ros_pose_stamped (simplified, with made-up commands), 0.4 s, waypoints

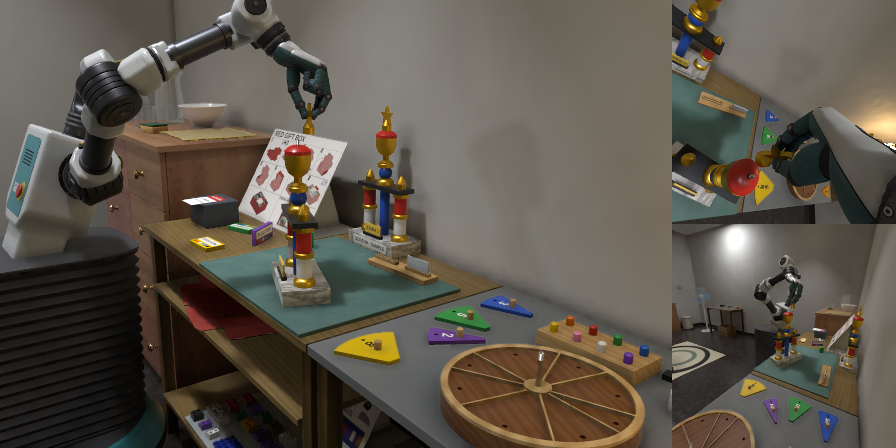R 406 -632 1106, -11 -23 -97, 90 -43 0, 2, tips 15 39 124, 23 56 125, 6 56 125, -10 42 56, -22 42 51. Base. Camera -313 -1626 1210, 60 76 -27, 78 -62 0
pose: {position: {x: 0.4059, y: -0.6321, z: 1.1064}, orientation: {x: 0.838, y: 0.529, z: -0.110, w: 0.071}}
gripper: {position: 0.0020}
thumb: {thumb_x: 0.0152, thumb_y: 0.0390, thumb_z: 0.1242}
index: {index_x: 0.0233, index_y: 0.0561, index_z: 0.1253}
middle: {middle_x: 0.0058, middle_y: 0.0559, middle_z: 0.1252}
ring: {ring_x: -0.0105, ring_y: 0.0423, ring_z: 0.0560}
little: {little_x: -0.0221, little_y: 0.0422, little_z: 0.0508}
base: {forward: 0.0000, left: 0.0000, turn_left: 0.000}

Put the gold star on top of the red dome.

pose: {position: {x: 0.3804, y: -0.6296, z: 1.1066}, orientation: {x: 0.839, y: 0.529, z: -0.110, w: 0.069}}
gripper: {position: 0.0000}
thumb: {thumb_x: 0.0173, thumb_y: 0.0614, thumb_z: 0.1144}
index: {index_x: 0.0210, index_y: 0.0440, index_z: 0.1205}
middle: {middle_x: 0.0055, middle_y: 0.0452, middle_z: 0.1194}
ring: {ring_x: -0.0107, ring_y: 0.0425, ring_z: 0.0559}
little: {little_x: -0.0217, little_y: 0.0422, little_z: 0.0506}
base: {forward: 0.0000, left: 0.0001, turn_left: 0.000}
